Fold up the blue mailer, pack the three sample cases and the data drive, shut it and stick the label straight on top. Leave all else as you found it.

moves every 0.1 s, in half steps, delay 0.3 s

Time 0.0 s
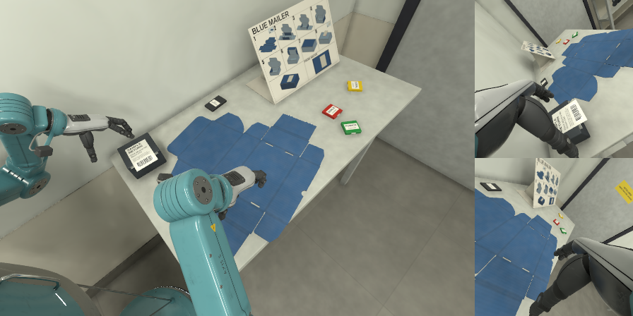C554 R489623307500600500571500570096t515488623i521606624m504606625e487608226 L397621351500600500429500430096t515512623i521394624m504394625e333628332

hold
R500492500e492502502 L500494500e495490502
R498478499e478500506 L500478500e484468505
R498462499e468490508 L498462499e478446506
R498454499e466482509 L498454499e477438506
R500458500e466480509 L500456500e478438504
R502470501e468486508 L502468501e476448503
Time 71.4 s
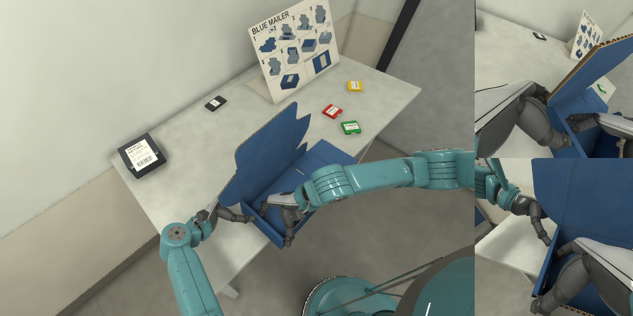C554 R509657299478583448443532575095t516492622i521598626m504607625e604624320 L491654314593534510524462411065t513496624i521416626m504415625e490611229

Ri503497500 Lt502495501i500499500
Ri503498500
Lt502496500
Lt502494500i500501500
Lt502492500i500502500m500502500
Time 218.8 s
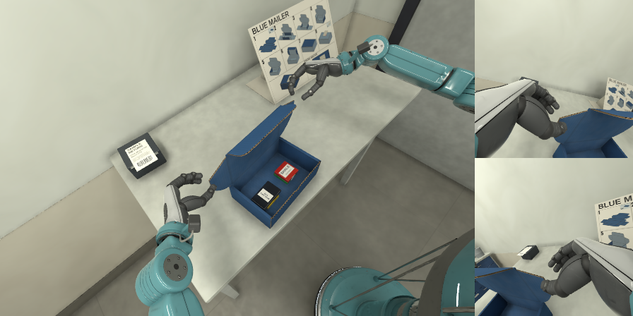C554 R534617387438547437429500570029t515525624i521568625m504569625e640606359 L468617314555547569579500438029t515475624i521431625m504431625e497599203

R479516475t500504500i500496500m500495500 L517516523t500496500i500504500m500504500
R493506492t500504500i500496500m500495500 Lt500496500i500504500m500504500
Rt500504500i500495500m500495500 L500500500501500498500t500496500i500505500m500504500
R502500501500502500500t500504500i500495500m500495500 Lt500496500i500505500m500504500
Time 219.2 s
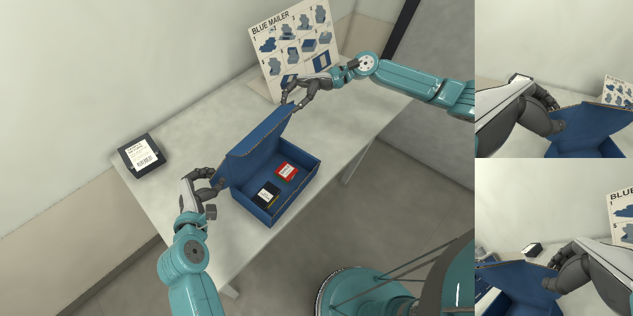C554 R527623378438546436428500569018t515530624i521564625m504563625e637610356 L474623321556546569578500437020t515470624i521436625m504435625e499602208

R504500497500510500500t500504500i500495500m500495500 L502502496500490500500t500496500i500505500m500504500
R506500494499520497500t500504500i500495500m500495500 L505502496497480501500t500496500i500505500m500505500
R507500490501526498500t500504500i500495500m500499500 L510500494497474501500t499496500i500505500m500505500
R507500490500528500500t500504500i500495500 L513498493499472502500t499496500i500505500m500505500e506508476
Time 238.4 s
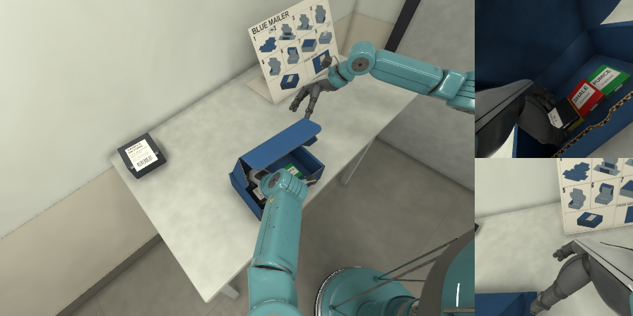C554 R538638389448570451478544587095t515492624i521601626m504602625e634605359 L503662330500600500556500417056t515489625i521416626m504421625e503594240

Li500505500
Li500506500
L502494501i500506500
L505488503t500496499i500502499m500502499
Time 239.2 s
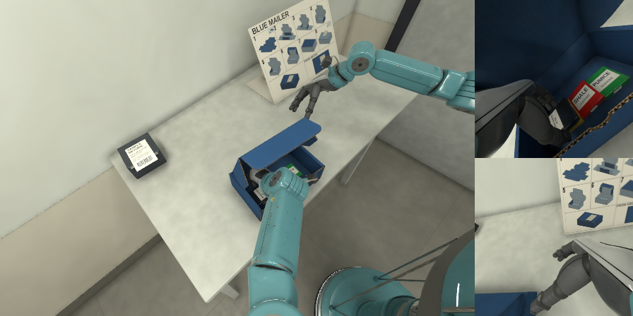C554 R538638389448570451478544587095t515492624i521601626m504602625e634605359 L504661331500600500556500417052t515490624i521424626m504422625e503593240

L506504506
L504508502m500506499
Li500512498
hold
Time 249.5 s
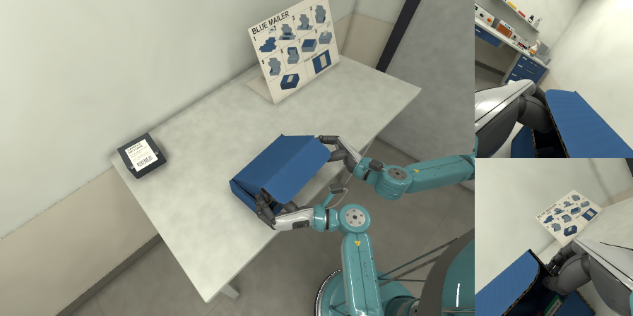C554 R541643352403518516516500599021t515529624i521565625m504566626e653634329 L501642315436518574576500565000t516462624i521448626m504449625e547638226

Rt500481500i500514501m500519500
Rt501487500i500513500m500516500
Rt501491500i500507500
hold
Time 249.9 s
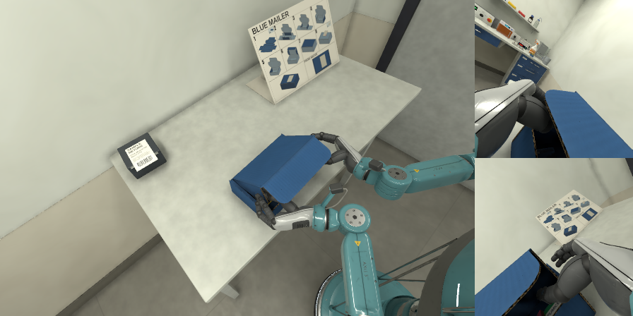C554 R541642352403518516516500599066t515506625i521590625m504586625e653634330 L501642315436518574576500565000t516462624i521448626m504449625e547638226

hold
hold
Re500506487
R502498496
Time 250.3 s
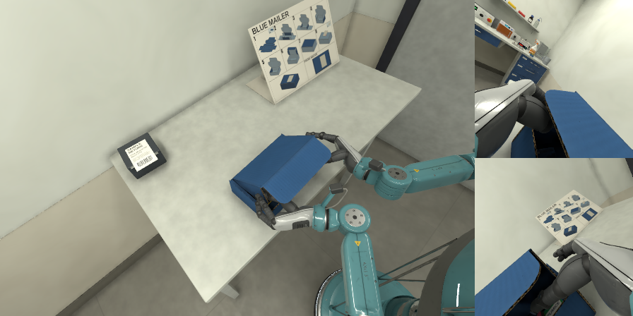C554 R541642352403518516516500599095t515491624i521602625m504602625e653634330 L501642315436518574576500565000t516462624i521448626m504449625e547638226

R505500491e507510479
R516498483e519512469
R532500474e534514459
R552498471e554508459
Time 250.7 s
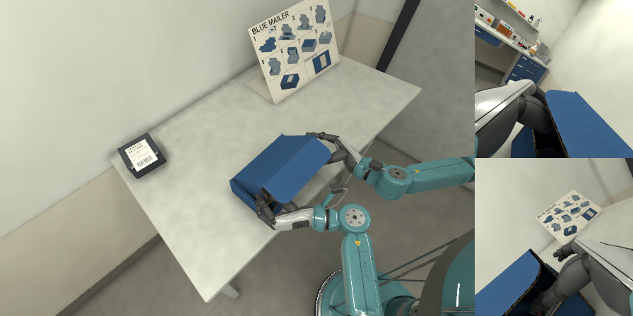C554 R541642352403518516516500599095t516492624i521602626m504602625e654635328 L501642315436518574576500565000t516462624i521448626m504449625e547638226

R569498478e569498469
R584496504e587488474 Lt501485494m500503499
R587496533499498497500e590478480
R538488559491490486500e547468539
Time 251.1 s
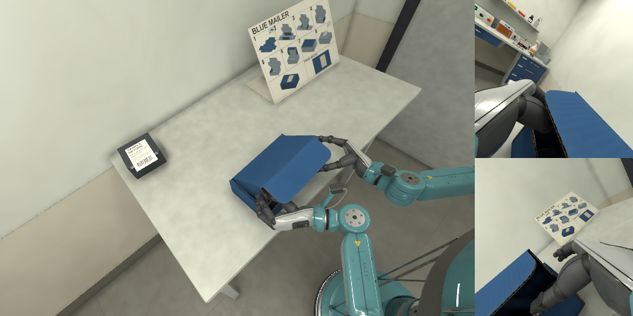C554 R547642347403518515516500599095t516492624i521602626m504602625e661638320 L501642315436518574576500565000t516462624i521448626m504449625e547638226

R478478579484482475500e489456608
R444474590481476467500e455438642
R439476592480474462500e444422642
R440474590480474462500e436414622
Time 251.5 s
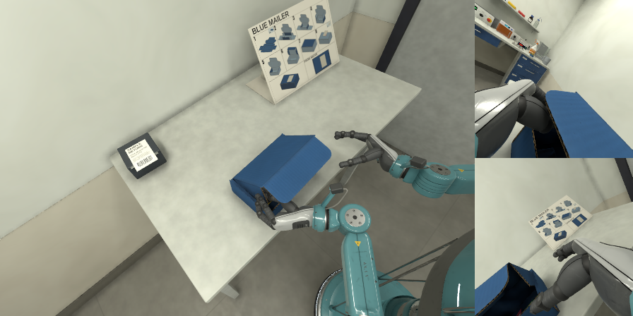C554 R562641353403523512513502599095t516492624i521602626m504602625e677633320 L502642315436518574576500565000t516462624i521449626m504449625e547638226

R445474584481476464500e435418595
R466480554486484479500e457444554
hold
R499502502499500497500
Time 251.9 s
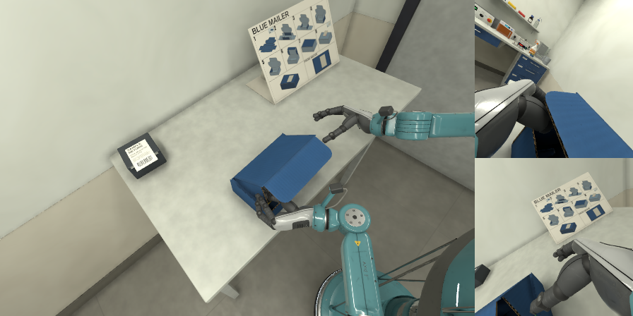C554 R550636371412547490497516599095t516492624i521602626m504602625e665618348 L501642315436519574576500565000t516462624i521449626m504449625e547638226

hold
hold
hold
hold
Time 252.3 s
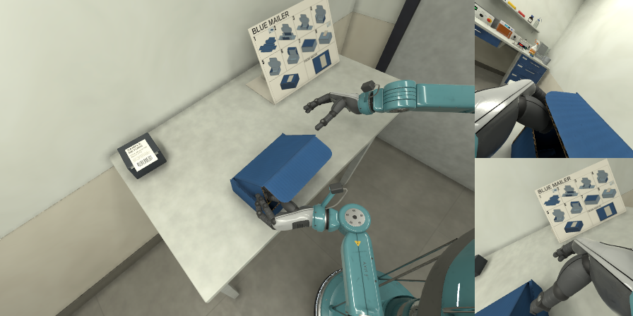C554 R546634378418554481492522597095t516492624i521602626m504602625e660611355 L501642315436519574576500565000t516462624i521449626m504449625e547638226

R455496487492490485500
R410490474482478470500
R389486465479474464500
R396490457481476467500
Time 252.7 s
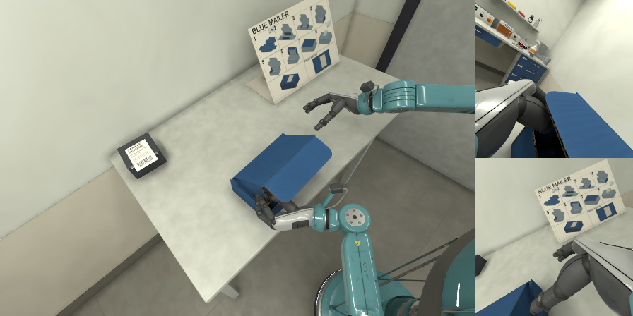C554 R545635378419555480492523597095t516492624i521602626m504602625e660611355 L501642315436518574576500565000t516462624i521449626m504449625e547638226

R409498442487484477500
R420506429492490485500e403484473
R426512426496494491500e417490469
R434514433497496494500e430494465
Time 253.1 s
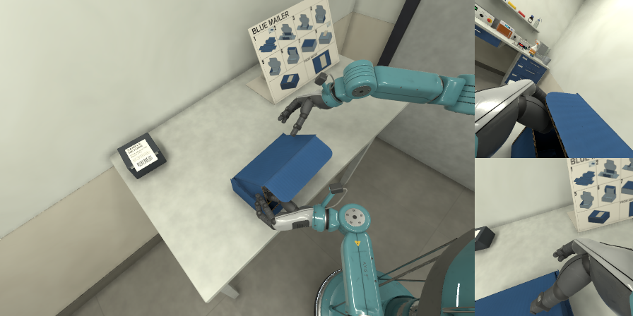C554 R523633369439567458482540590095t516492624i521602626m504602625e632605358 L501642315436519574576500565000t515462624i521449626m504448625e547638226

R452516449e451500469
R474514468
R490510485
hold
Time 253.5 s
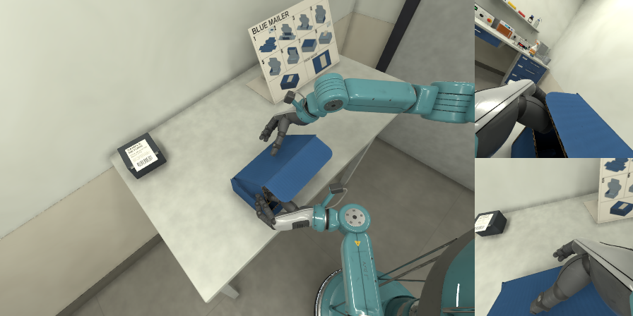C554 R508635353446570453481545587095t516492624i521602626m504602625e613603351 L501642315436519574576500565000t515462624i521449626m504448625e547638226

hold
R500500500
R500502500 Lt501489496i499510496
R499510502496500498500 Lt500496499i500503499m500501500
R497518505494500494500 Lt500501500i500499500m500499500
R496520507491500491500 Lt500501500m500498500
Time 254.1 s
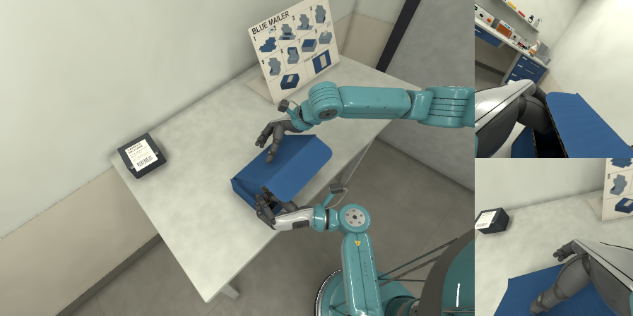C554 R506637350446570453481544588095t516492624i521602626m504602625e610603349 L501642315436519574576500565000t515462624i521449626m504448625e547638226

R497518505491500491500 Lt500502500i499498500m500498500
R501510498493500492500t499500500 Lt500502500i500498500m500497500
R505504496t498501500 L503500495t500506500i500491501m500493500
R505502496t497501500 L520500472t500511500i500487499m500488500
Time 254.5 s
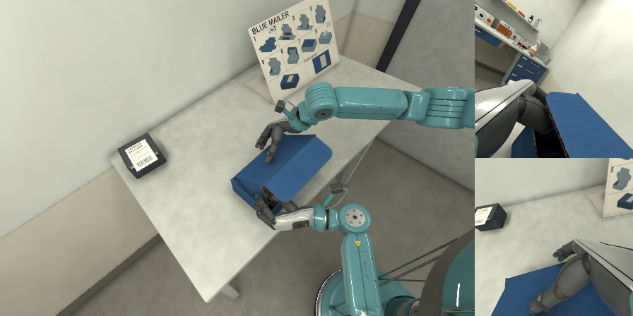C554 R506640351449570450483549586096t516491624i521602626m504602625e608603348 L501642315436519574576500565001t515464624i522447626m504447625e547638226

R504502497500500500500 L540500447t500514501i500484500m500487500e511514451
Rt496501500 L541498424t500510500i500489499m500489500e508514431
L532494415499500502500t500504500e504510420
Rt496501500 L527486424493506508500e497502421
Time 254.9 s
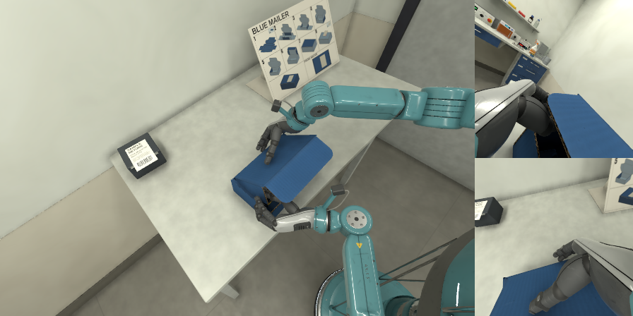C554 R506641351451570448485552584096t517491624i521602626m504602625e606602347 L503643312436519574576500565014t515469624i521440626m504440625e547639223

L527480442483512518500e487496432
Rt496502500 L535472473469520531500e476492453
Rt495502500 L544468503458528541500e470488472
L547464518453532545500e465486481
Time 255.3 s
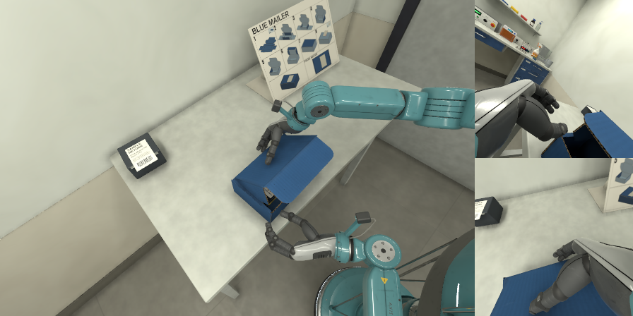C554 R506641351451570447485553584096t517491624i521602626m504602625e607602347 L511641296437519575577503564034t515478624i521429625m504429625e548641207

L547462518452532547500e461484484
L547462518452532547500e458482484
Rt496502500 L546464520452534547500e457480486
Rt496503500 L537472532453534545500e454478498
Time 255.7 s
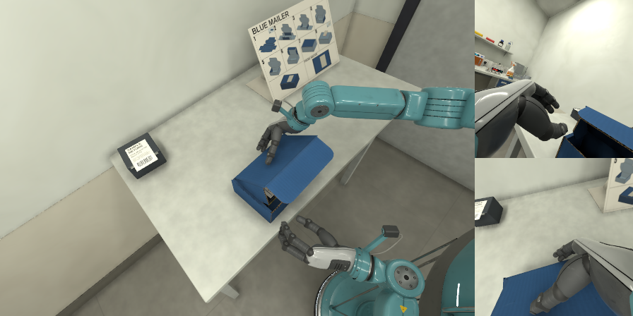C554 R506641351451570447485553584096t516491624i521602626m504602625e607602347 L520634294446525580581541542034t515478624i521429625m504429625e542639199

R500500500t497505500 L527482547453534545500e450476512
Rt497505500 L518486555452534547500e447474522
L515490560453532545500e447472531
L517498566458528539500e457474545
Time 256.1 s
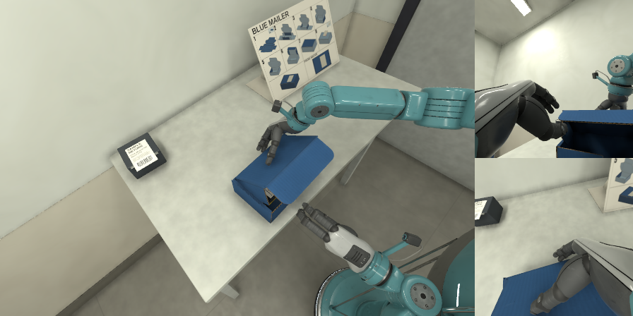C554 R506641350451570447485553584096t515491624i521602626m504602625e607602347 L530627299455537581566575502034t515478624i521429625m504429625e533635197

L517506570468524530500e471480555
L512510559482514517500
Rt498502500 L507512542
L502508522
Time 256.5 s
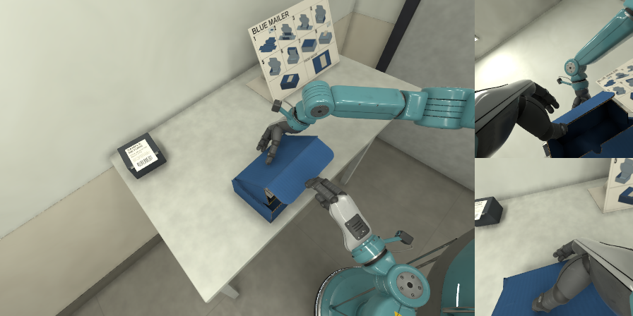C554 R506641351451570448485553584092t514495624i521602626m504602625e607602347 L534626312459550576534586462034t515478624i521429625m504429625e523629204

hold
Rt498501500
L500500500
Rt499501500
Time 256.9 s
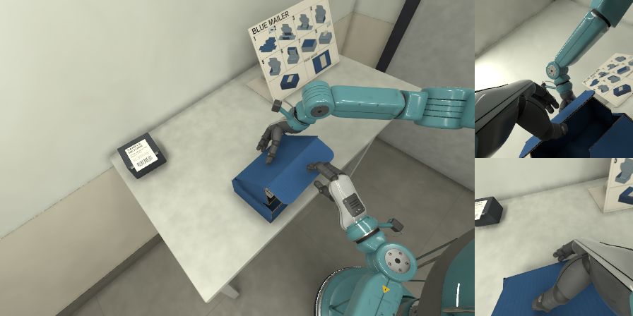C554 R506641351451570447485553584091t515495624i521602626m504602625e607602347 L536628321459553574525585453034t515478624i521429625m504429625e522629212

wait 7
Rt499501501
hold
Rt500501500
hold
L498516504
L496536507
L492546511
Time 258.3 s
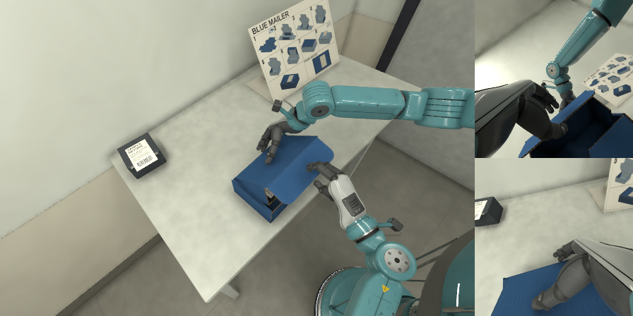C554 R506641351451570447485553584091t516496624i521602626m504602625e607602347 L536628321459553575525585454034t515478624i521429625m504429625e522629212

L487542516
R501502498504498502500t499500500 L483540518e502500513
R502502496504498505500 L482542520e501500514
R504504497508500507500 L481542519e504500514
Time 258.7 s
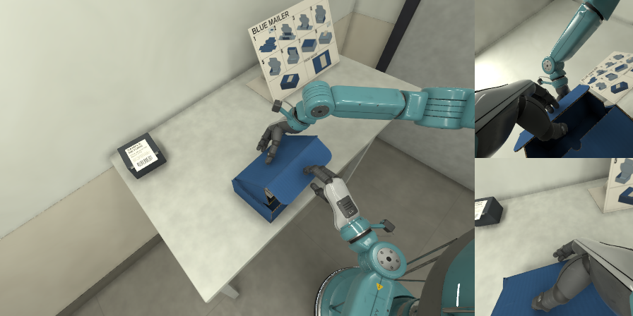C554 R506641351451570448485552584091t516496624i521602626m504602625e607602347 L535635323459553575525585454034t515478624i521429625m504429625e524630212

R504506497510502510500t500498501 L482540517e504502514
R506508494515500515500t500496500 L491538509m500499501e507504508
R509510491523500521500t500496500m499497500 L501540498m500498501e511508501
R511510488527500526500t499497499 L506530494
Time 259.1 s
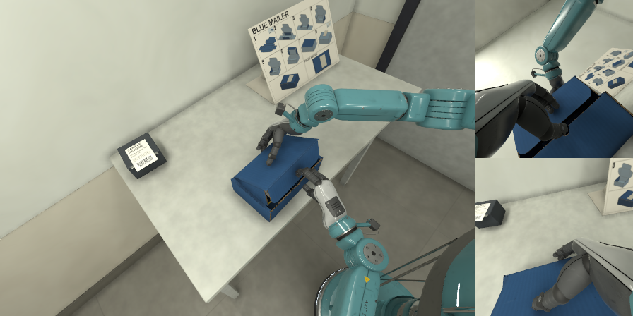C554 R507642350449570451482547586092t515496624i521602626m505604625e608604348 L531644327459552575525585454033t515478624i521429625m504430625e524630214

R511510488526500528500t498497499 Lm500497501
R507508490519500519500t496498499m499497500
Rm500497501 Lm499495502
Rt493497499m500496501 Lm499493502
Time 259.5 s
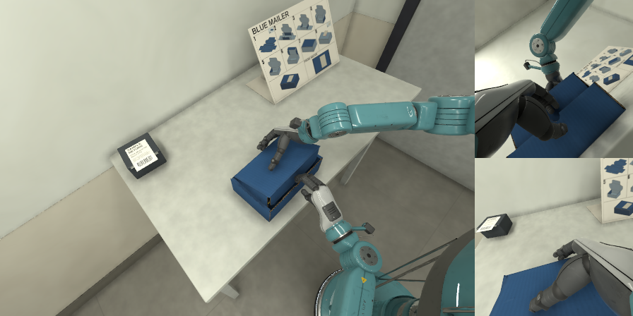C554 R508643349437568463476529593095t519493624i521602626m504604625e616610348 L532651326459553575525585454032t515478624i521429625m504432624e526631214

R500506496t492497498
Rt491497498 Lm500492502
R503508495510500507500t490497498 L508492489500498500500m500491503
R507512492520500518500t490499499m500496500 L526486469
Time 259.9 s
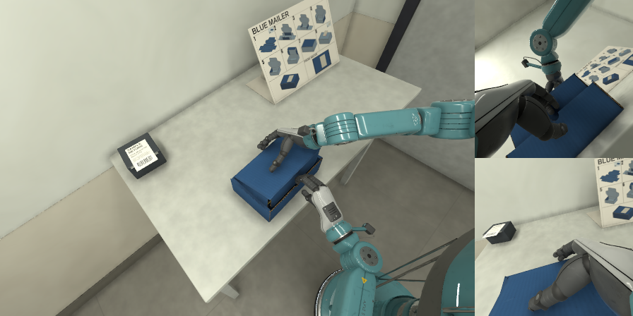C554 R508643349433566466475522594094t520493624i521602626m504603625e620613348 L532651326460553574525585453032t515478624i521429625m504433624e526631214

R507512490528500524500t490501500e531532485 L521476443m500492502
R507510492529500527500t494505501 L501462423m500501499
R506510494527500526500t495507501m499500500 L485462426m500504498
R505512496525500525500t497505500m500502500 L485470444m500505499e473476449
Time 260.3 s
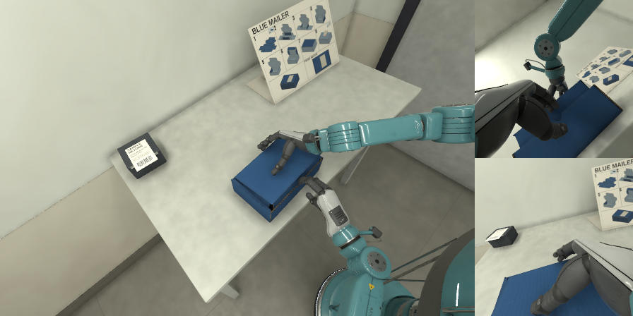C554 R509644348427563472474512596095t514491623i521602626m504601625e622616346 L535649321459553574526585453036t515478624i521429625m504425627e527632212

R503510499524500522500m500503500 L492482468
R502510501523500521500t499502500
R500512500517500516500
R500512500
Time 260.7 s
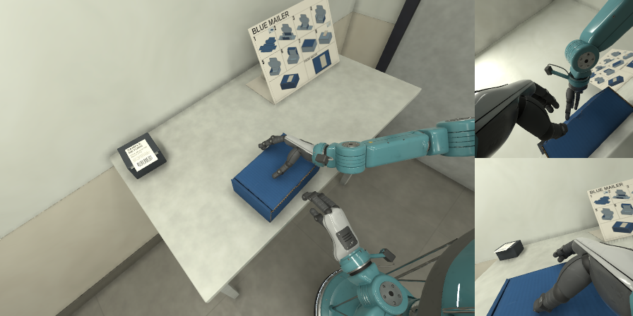C554 R510645347417553483473488596091t513495624i521602626m504600625e628623341 L533642307459553574526585453034t515478624i521429625m504428626e522628199

R497490501
R496460503e495486518
R498446504t496500500e494480524
R502454501t502496501
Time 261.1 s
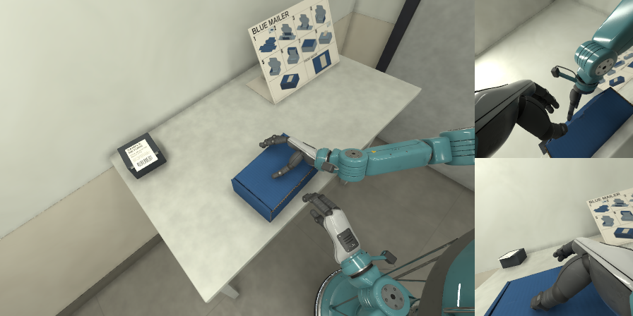C554 R510645347412546486474478594091t517496624i521602626m504602625e630627337 L533641307459553574526585454034t515478624i521429625m504429626e521628197

R500474500t503495500
Rt503496500
R500498500
hold
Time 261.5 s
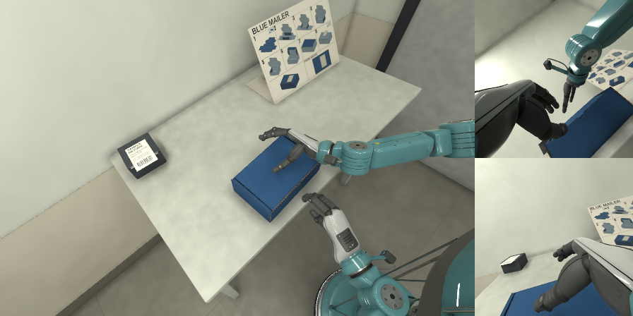C554 R510635347412547488475477594093t512494624i521602626m504602625e630624341 L533641307459553574526585454034t515478624i521429625m504429626e521628197

R500500500t501500500 L498498499i500501500m500501500
L476480494t500498500i500502500m500502500
L442454489t500501500i500501500m500501500
L419454486t500499500
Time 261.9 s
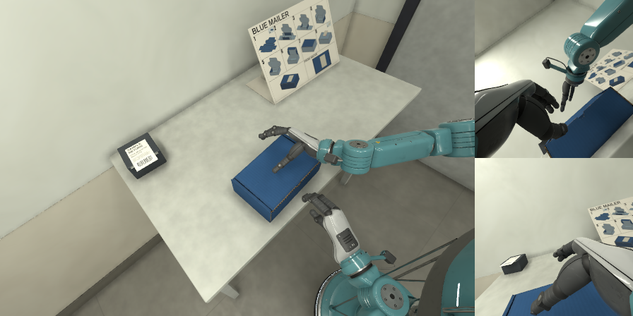C554 R510635347412547488475477594096t514491624i521602626m504602625e629624341 L533642307459553574526585454034t515478624i521429625m504429626e521628197

L413478485
L436494488
L473500495
hold
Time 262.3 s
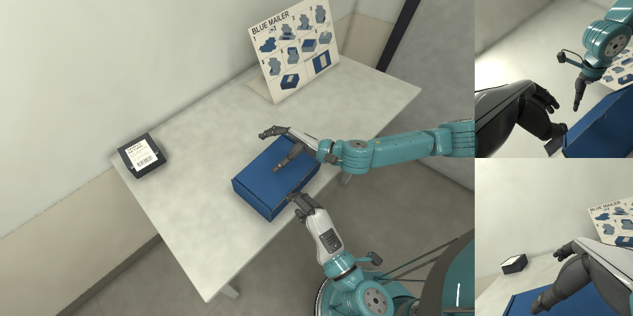C554 R510635347412547488475477594095t515491624i521602626m504602625e629624341 L520634305459553574526585453032t515477624i521430625m504430626e515621193

hold
hold
hold
hold
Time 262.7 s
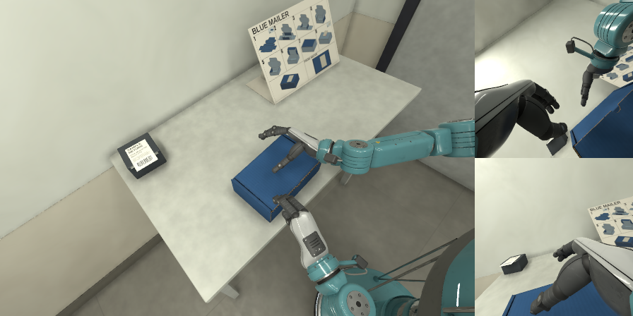C554 R510635347412547488475477594095t515491624i521602626m504602625e629624341 L514634304459553574526585454032t515477624i521430625m504430626e512618190

L500502500
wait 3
B501503498
B504511493
B507522486
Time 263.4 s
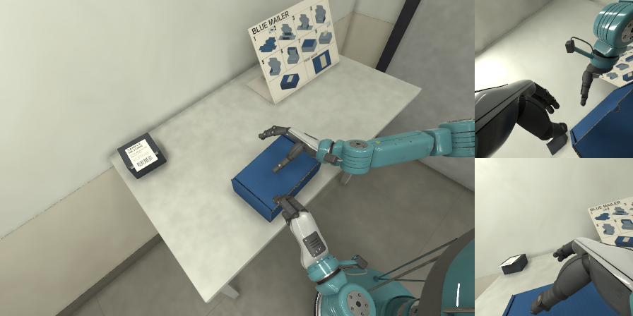C554 R510635347412547488475477594095t515491624i521602626m504602625e629624341 L514634304459553574526585454032t515477624i521430625m504430626e512618190

B510532480
B512540475
B515548470
B517554466
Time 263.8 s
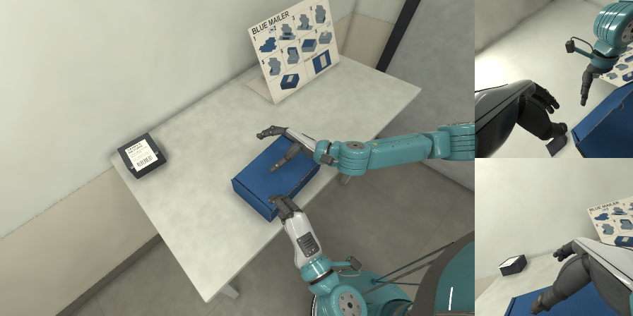C554 R507635347412546490478477595095t515491624i521602626m504602625e627624338 L510634304461553575524585453032t515477624i521430625m504430626e507618190

B519558463
B520560461
B520561460
B520561461
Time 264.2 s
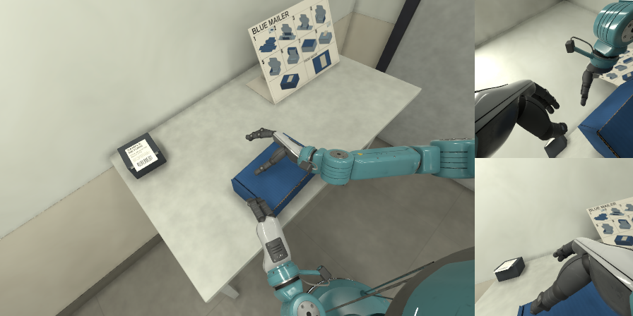C554 R497635346411547499487477596095t515491624i521602626m504602625e617624327 L496634302469553579519585451032t515477624i521430625m504430626e483618190

B519559462
L500500500 B518555464
B516549468
B513542473
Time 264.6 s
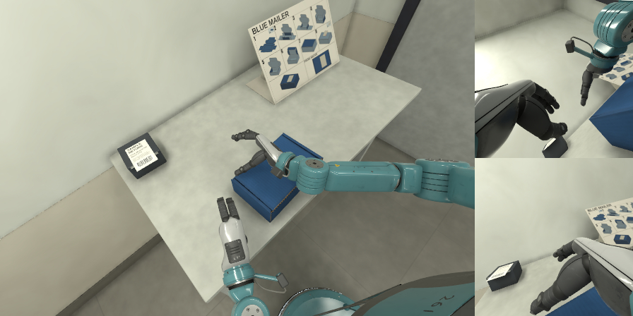C554 R485635347412547510499477597095t515491624i521602626m504602625e601624313 L478634304479553582513585449032t515477624i521430625m504430626e452618193

B510534478
B508526484
B505516490
hold
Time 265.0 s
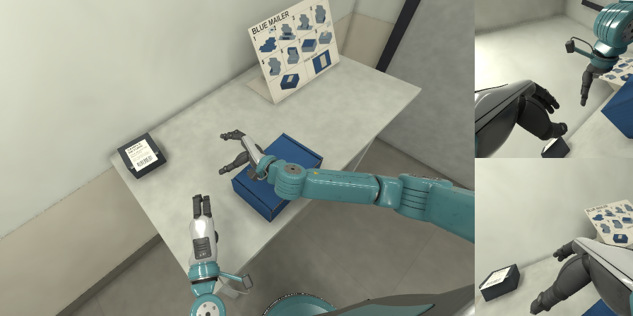C554 R476635349413547518508477597095t515491624i521602626m504602625e588624303 L465634306487553584508585448032t515477624i521430625m504430626e427618199

hold
hold
hold
hold
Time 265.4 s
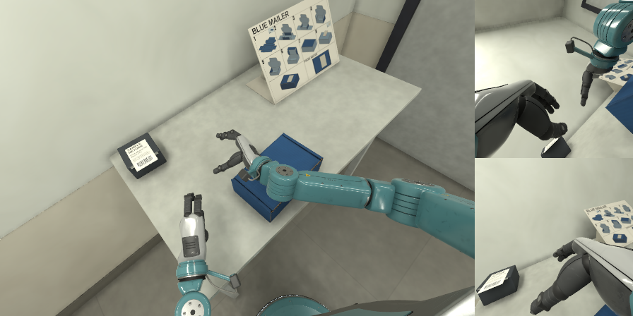C554 R473635349414547520511477597095t515491624i521602626m504602625e583624300 L462634307489553584507585447032t515477624i521430625m504430626e419618202

hold
hold
L466510529500490500500
L429520559502478501500
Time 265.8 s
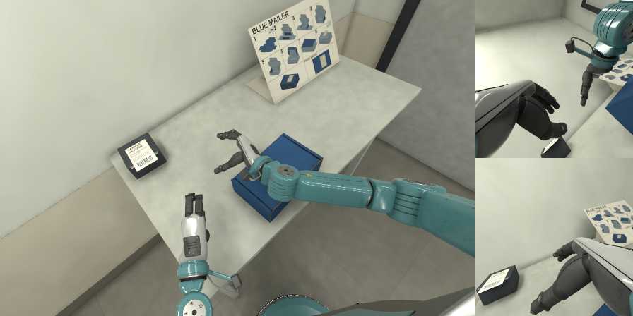C554 R473635349414547520511477597095t515491624i521602626m504602625e583624300 L462634307489553584507585447032t515477624i521430625m504430626e419618201

L418522572502474501500
L418522572502474501500e516508550
L416522571502474501500e518506555
L416522571502472501500e524508556
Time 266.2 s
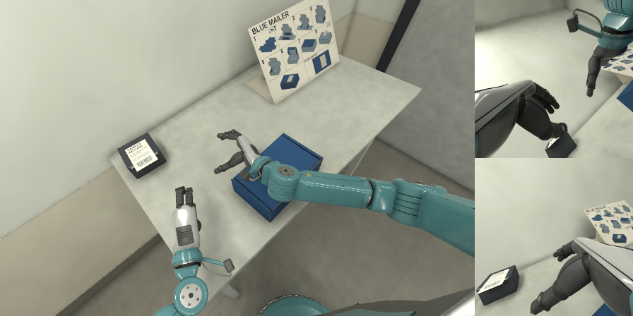C554 R473635349414547520511477597095t515491624i521602626m504602625e583624300 L452637315480552583512585449032t515477624i521430625m504430626e420619205

L419526570502472501500e532508563
L421528571502474501500
L421534571502474501500
L427538563502476501500
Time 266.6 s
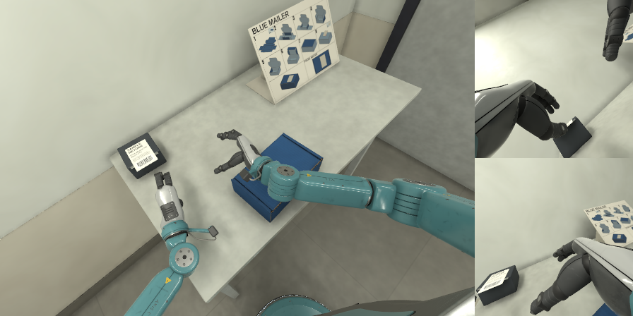C554 R473635349414547520511477597095t515491624i521602626m504602625e583624300 L434642330464551578521586454032t515477624i521430625m504430626e425621216

L456526540500484500500
L483510514
hold
L500500500
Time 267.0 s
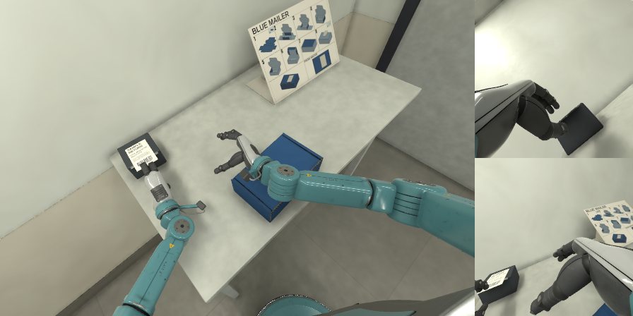C554 R473635349414547520511477597095t515491624i521602626m504602625e583624300 L418649344450550571528587459032t515477624i521430625m504430626e435621231

hold
hold
hold
hold
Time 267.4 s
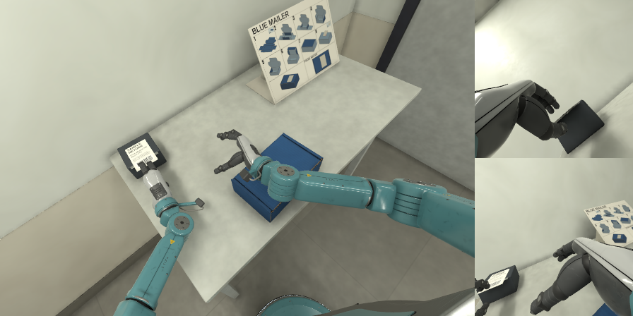C554 R473635349414547520511477597095t515491624i521602626m504602625e583624300 L417650345449550570529587459032t515477624i521430625m504430626e436621234

L486500517t500496500i500505500m500506500
L474500536
L467502544t500496500i500505500m500506500
L472502539t500496500i500506500m500506499
L483500523t500496500i500505500m500506500
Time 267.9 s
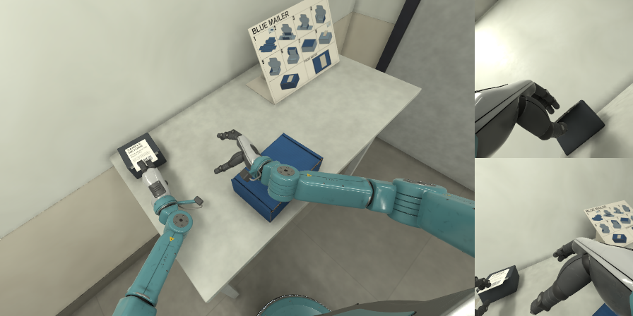C554 R473635349414547520511477597095t515491624i521602626m504602625e583624300 L415650347450550570529587459028t515475624i521433626m504433626e437621235

L493498508t500496500i500506500m500506500
Lt499496500i500506500m500505500
L500500500t499496500i500506500m500506500
Lt500496500i500506500m500506500
